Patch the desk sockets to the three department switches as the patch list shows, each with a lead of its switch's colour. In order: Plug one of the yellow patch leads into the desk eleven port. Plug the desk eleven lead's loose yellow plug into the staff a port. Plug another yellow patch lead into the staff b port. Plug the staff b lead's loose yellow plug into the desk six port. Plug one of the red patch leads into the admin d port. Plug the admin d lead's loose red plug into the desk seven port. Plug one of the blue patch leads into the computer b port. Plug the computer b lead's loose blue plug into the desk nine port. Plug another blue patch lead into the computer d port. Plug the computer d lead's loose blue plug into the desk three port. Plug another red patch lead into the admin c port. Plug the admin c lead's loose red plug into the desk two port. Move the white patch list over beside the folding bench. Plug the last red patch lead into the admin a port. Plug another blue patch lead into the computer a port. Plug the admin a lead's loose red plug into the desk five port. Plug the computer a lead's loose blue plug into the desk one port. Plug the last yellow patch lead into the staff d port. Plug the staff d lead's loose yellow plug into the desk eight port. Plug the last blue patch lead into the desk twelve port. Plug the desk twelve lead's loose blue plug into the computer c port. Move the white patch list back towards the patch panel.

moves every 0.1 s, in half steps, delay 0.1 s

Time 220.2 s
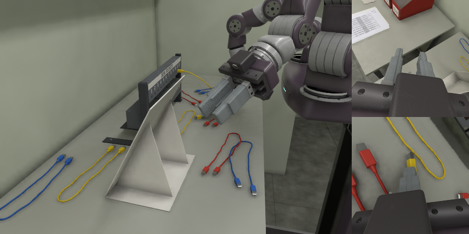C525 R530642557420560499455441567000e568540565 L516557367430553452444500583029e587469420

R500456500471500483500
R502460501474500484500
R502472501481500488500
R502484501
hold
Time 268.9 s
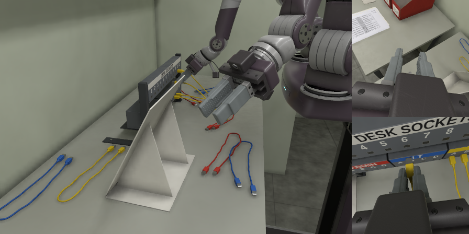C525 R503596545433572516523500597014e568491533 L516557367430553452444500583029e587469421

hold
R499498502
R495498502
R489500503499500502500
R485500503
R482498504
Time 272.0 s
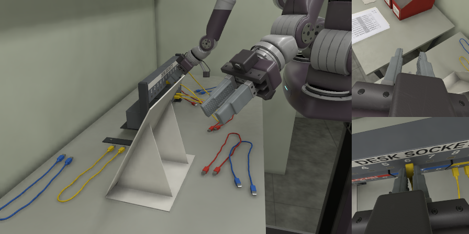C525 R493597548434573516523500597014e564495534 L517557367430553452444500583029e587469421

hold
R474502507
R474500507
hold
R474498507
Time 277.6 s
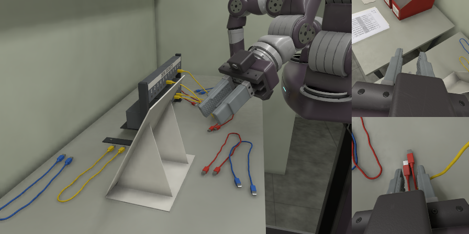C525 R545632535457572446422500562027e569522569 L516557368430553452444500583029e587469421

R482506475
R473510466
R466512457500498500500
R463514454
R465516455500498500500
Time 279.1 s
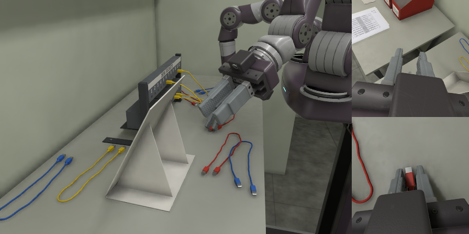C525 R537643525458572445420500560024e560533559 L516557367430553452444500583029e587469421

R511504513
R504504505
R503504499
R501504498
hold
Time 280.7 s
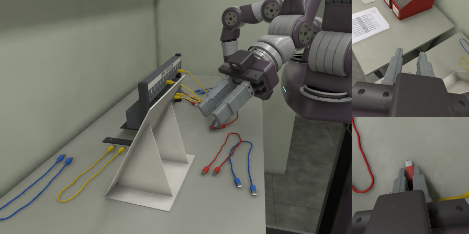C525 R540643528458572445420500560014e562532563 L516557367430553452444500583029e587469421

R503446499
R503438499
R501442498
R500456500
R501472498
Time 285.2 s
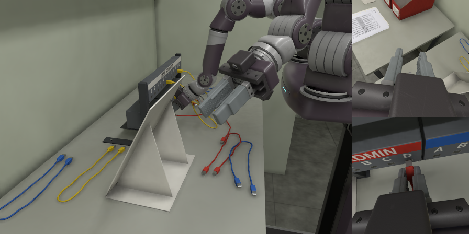C525 R490626526432571517525500597014e553520518 L516557367430553452444500583029e588469421

hold
hold
hold
R487498504
R481498506
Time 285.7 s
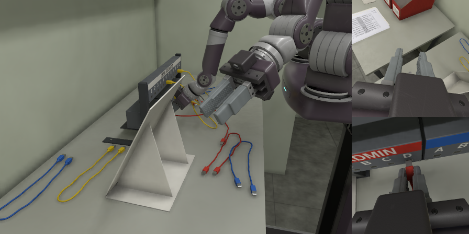C525 R490626526432571517524500597014e553520519 L516557367430553452444500583029e588469421

R477500509
R473500508
R471498508
R469496507
hold
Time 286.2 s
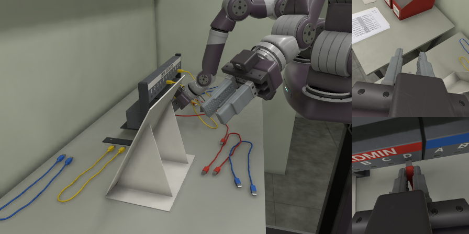C525 R490626526433572517524500597014e553520519 L517557367430553452444500583029e588469421

R470500509
hold
hold
hold
R473500508
R478498507
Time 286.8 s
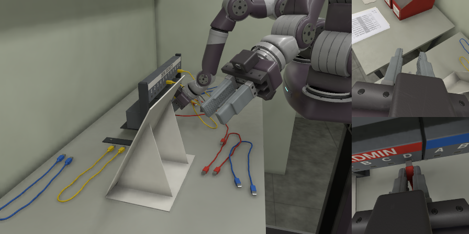C525 R490626526433572517524500597014e553520519 L517557367430553452444500583029e587469421

R487498504
R496498503
R509496500
R522496496
R531498493
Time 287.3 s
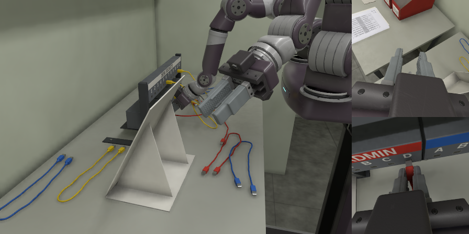C525 R490626526432571517525500597014e553520519 L516557367430553452444500583029e587469421

R528496494
R522498498
R513498500
R506498501
hold
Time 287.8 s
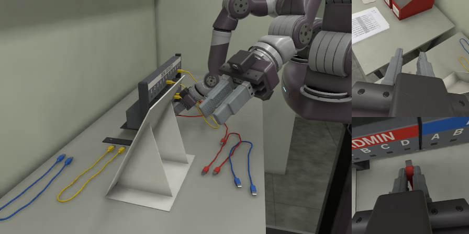C525 R496625524432571517525500597014e555518517 L516557367430553452444500583029e587469421

hold
hold
R499496502
R494496503
R488496505
R486494506
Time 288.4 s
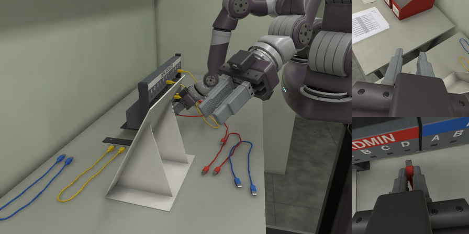C525 R495625524432571517525500597014e555518517 L516557367430553452444500583029e588469421

R486496506
R484498505
R484498505
R486498506
R488498505
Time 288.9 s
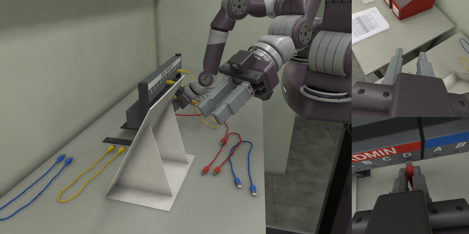C525 R490625526432571517525500597014e554519518 L516557367430553452444500583029e588469421

R489498503501500503500
R489496503
R492494503
R495494502
hold
hold
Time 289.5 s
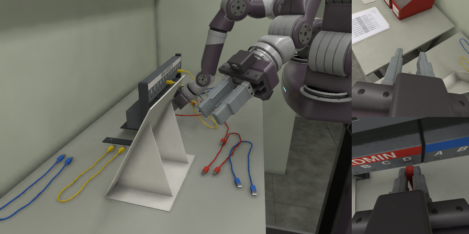C525 R489626526432571518525499597014e553520519 L516557367430553452444500583029e587469421

R492496503
R487498504
R483498507
R478500507
R477496506
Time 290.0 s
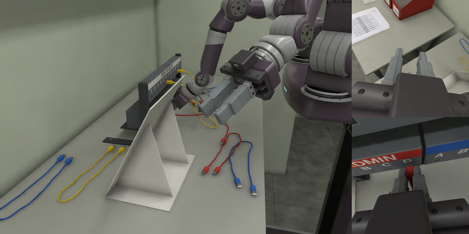C525 R488626527432571517524499597014e553521519 L517557367430553452444500583029e587469421

R479494505
R481496506
hold
R481498506
hold
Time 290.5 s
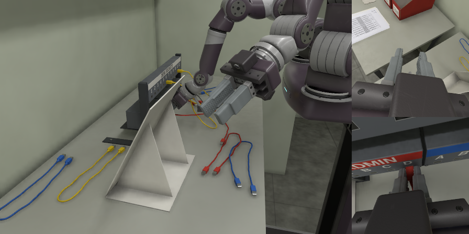C525 R487626527432572518524499597014e553521520 L517557367430553452444500583029e588469421

hold
R481496506
R479494505
R478492507
R477492509
R476494508
R475496505
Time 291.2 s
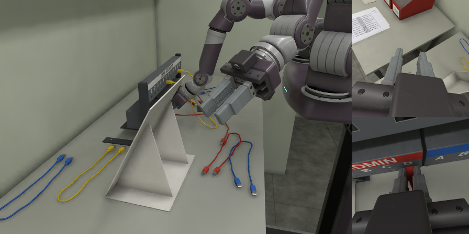C525 R487626527433572517524499597014e553521520 L517557367430553452444500583029e587469421

R474498507
R476500508
R476498508
R476496508
hold
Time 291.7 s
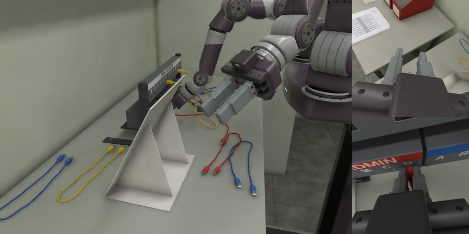C525 R487626527433572518525499597014e553521520 L517557367430553452444500583029e587469421

hold
R481496506
R488496505
R495496502
R499496502500500504510
R500496500500500504509
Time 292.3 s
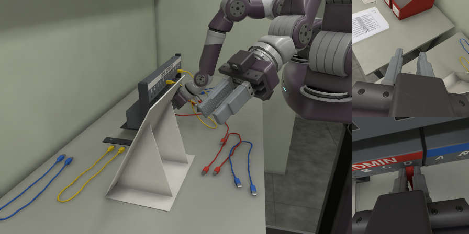C525 R487626527432571518525500597014e553521519 L516557367430553452444500583029e587469421

hold
R504498500500500500500
hold
R504492502
R506482501
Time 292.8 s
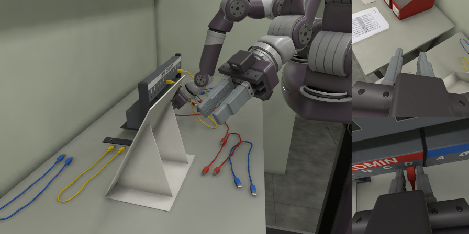C525 R487625526431571518525500597023e553521519 L516557367430553452444500583029e587469421

R512468499
R522454496499500497503
R541440490497500489500
R557432487495500484503
R561432487495498484500
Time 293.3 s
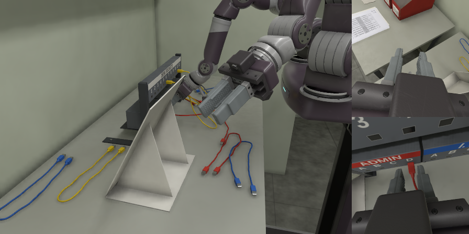C525 R493614525435574516525500597027e557510519 L516557367430553452444500583029e588469421

R557440487497498485500
R541456490498500487500
R525472495498500490500
R512486499
R506496501
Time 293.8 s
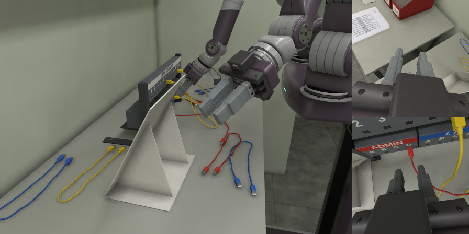C525 R504601522443581514524500597027e567493518 L516557367430553452444500583029e587469421

hold
hold
R509504500499494502500
R517508498499486502500
R529518492499472502500
R541526490498460504500
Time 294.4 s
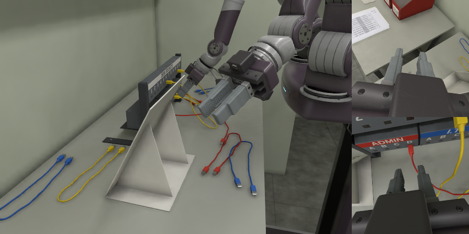C525 R506603522442581511519500598027e568493519 L516557367430553452444500583029e587469421

R551534484495452504500
R557536482495448504500
R559536481495446504500
R562536480495444504500
R561538482495444504500
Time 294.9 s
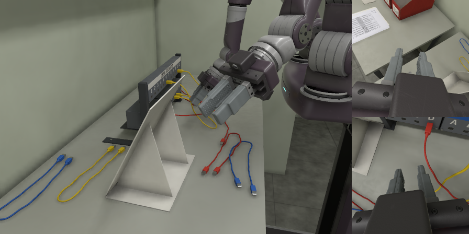C525 R518612518440579483476502597027e567499528 L516557367430553452444500583029e587469421

R561538482495446504500
R563538483496446507500
R565536484496444507500
R564536486497444505500
R564536486495446504500
